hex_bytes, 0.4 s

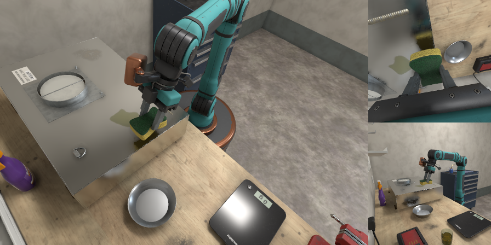R -44 474 372, -26 93 -26, 71 0 -71, 45. Camera 1583, 10 78 61, 99 -12 0

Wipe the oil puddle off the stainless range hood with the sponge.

7D27CD8158008008009E3
